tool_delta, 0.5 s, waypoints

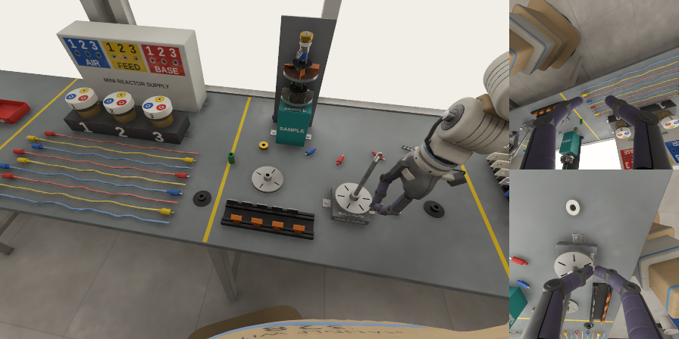R 272 473 274, -19 98 2, -14 0 -99, 0, tips 0 -8 146, 0 7 147. L -377 298 159, 13 97 22, -86 0 52, 33, tips 0 25 146, 0 -25 147. Base. Head -14 52. Camera 568, 0 79 62, 100 0 0

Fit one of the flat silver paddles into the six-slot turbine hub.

R498467506501500500500t500505498i500492496 L500500500500500500501t500500500i500500500 B500500500 E500499
